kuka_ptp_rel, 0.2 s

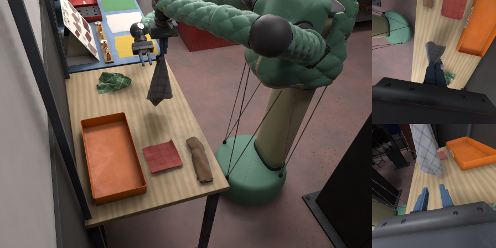R joints 43 62 -53 111 -51 52 -70, 679 -207 1005, 0 93 -38, 100 0 0, 28. L joints 126 32 -113 114 116 -77 -18, 659 43 1239, 0 1 -100, 100 0 0, 3. Torso joints 734. Base. Camera 967 1176 2011, -25 -65 -72, -95 31 5

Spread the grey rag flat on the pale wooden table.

L: GRIP(6.2)
